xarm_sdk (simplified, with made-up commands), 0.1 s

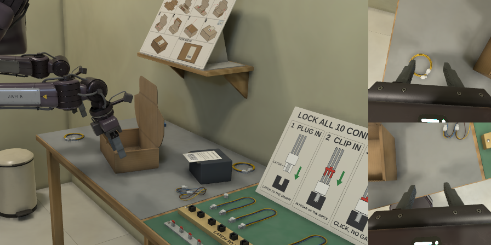R 353 -265 939, 35 0 -94, 1 -100 0, 60. L 350 257 917, 33 11 -94, 33 -94 0, 60. Base. Camera -36 -1549 1452, 41 86 -30, 91 -42 3
right.set_servo_cartesian([352.8, -265.4, 939.1, 179.9, -20.3, 0.3])
right.set_gripper_position(460)
left.set_servo_cartesian([349.8, 257.2, 916.8, 179.9, -20.2, 19.6])
left.set_gripper_position(460)
base.move(0.0, 0.0, 0.0)

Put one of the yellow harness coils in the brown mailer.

right.set_servo_cartesian([353.1, -265.6, 938.8, 179.9, -20.3, 0.3])
left.set_servo_cartesian([333.2, 272.3, 903.1, 179.9, -20.1, 31.1])
left.set_gripper_position(306)
